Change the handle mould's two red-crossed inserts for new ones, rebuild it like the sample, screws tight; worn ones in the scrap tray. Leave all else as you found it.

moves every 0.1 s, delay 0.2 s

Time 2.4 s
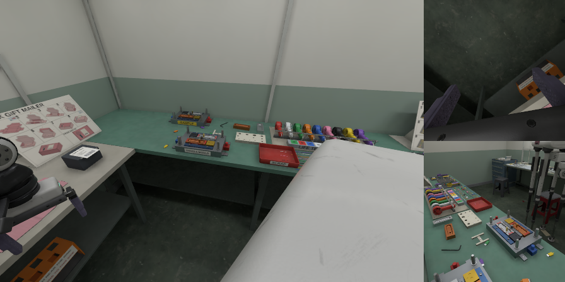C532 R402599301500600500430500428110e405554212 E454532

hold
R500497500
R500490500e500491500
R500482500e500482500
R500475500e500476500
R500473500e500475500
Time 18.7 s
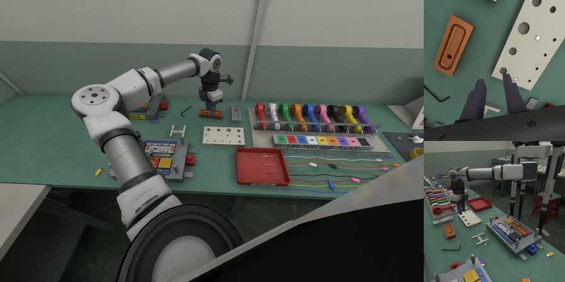C552 R492621380500600501559500420026e432557312 E478552

R451500454499480500500
R450501454499479500500
R450501455499479500500e468497442
R450500455499479500500
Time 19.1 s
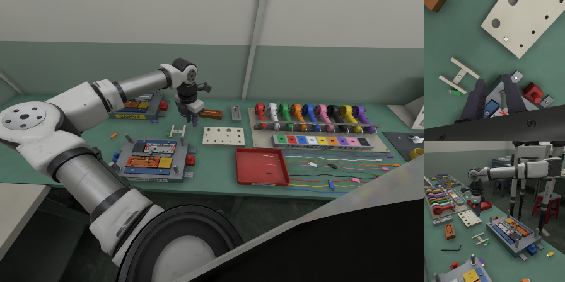C552 R470622360500600501582501443026e416554291 E478552

R451500455499480500500
R451500455500480500500
R451501455500480500500
R453504457499480500500
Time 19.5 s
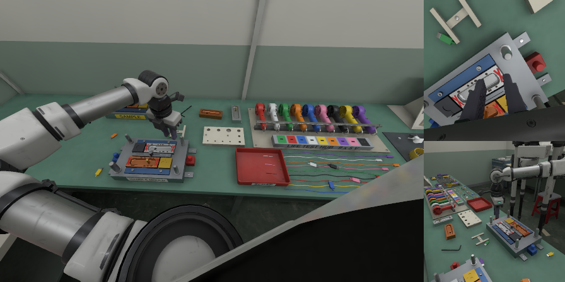C552 R453622344500600501594500465026e406553266 E478552

R458508461499481500500
R472515474499485500500
R486519487500490500500
R496515497
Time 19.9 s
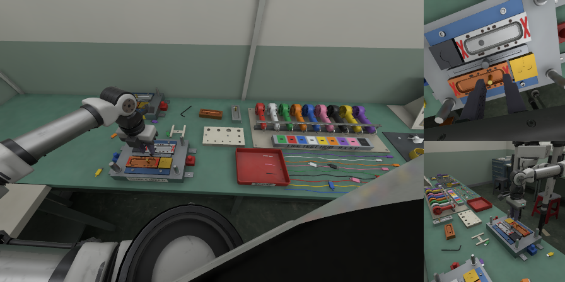C552 R436626329500600501600500492026e404553245 E478552

hold
hold
hold
R500507498499499500500
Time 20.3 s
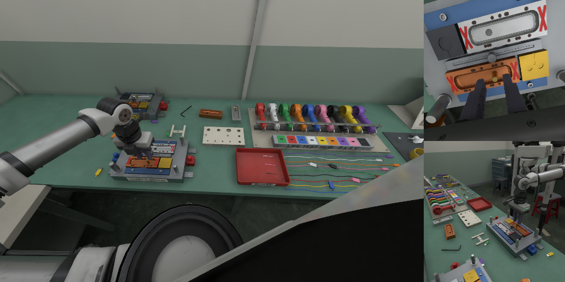C552 R435628328500600501600500494026e404554244 E478552

R500515497
R500519498
R500517499
R500511500
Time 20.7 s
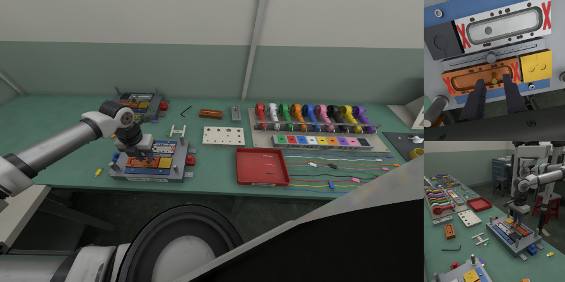C552 R435633327500600500600500495026e403556245 E478552

hold
hold
R500501500500500500474
hold
hold
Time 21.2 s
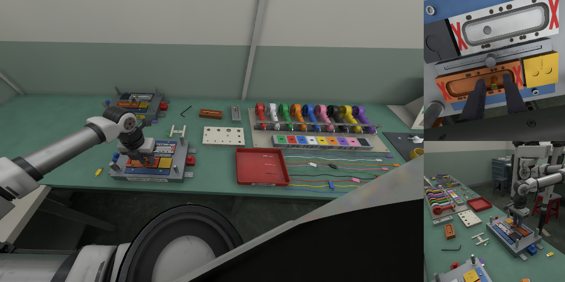C552 R435635327500600500600500495026e403558245 E478552

hold
hold
hold
hold
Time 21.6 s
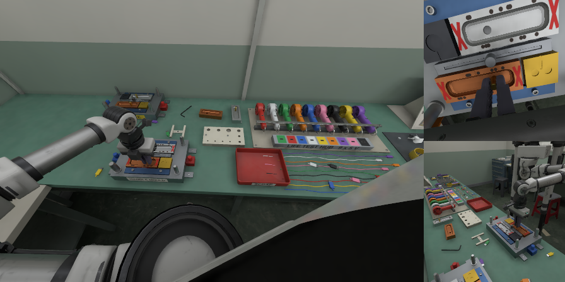C552 R435635327500600500600500495008e403557245 E478552

hold
R500497500
R500493500
R500488500
R500483501
R502473503
R505466508500501500500
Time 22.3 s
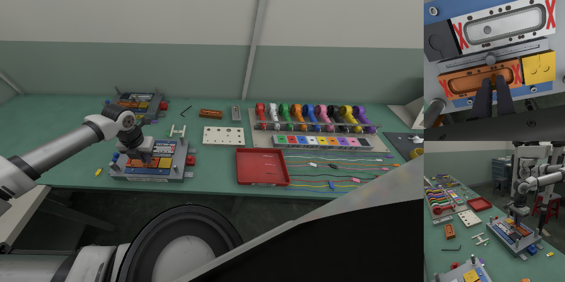C552 R435632327500600500600500495008e404556244 E478552

R518474525
R530488543500502500500
R538498554
R539501555500502500500
